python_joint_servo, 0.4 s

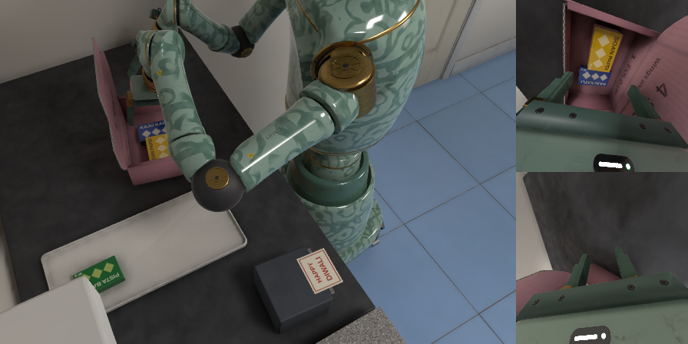R joints 41 2 -29 117 58 -138 -35, 540 -78 67, 59 12 -80, -67 -48 -56, 46. L joints 87 38 -66 117 118 -124 39, 484 132 116, 23 -9 -97, 95 22 21, 100. Torso joints 264. Base. Camera 319 861 880, -6 -59 -81, -100 9 0
right.servo_j([0.723, 0.036, -0.513, 2.045, 1.009, -2.414, -0.610])
right.gripper.move(0.046)
left.servo_j([1.511, 0.658, -1.159, 2.049, 2.053, -2.156, 0.679])
left.gripper.move(0.100)
torso.move(0.264)
base.move(0.000, 0.000, 0.000)

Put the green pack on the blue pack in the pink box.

right.servo_j([0.723, 0.035, -0.514, 2.045, 1.009, -2.415, -0.609])
left.servo_j([1.388, 1.042, -1.009, 2.204, 2.097, -2.076, 0.476])
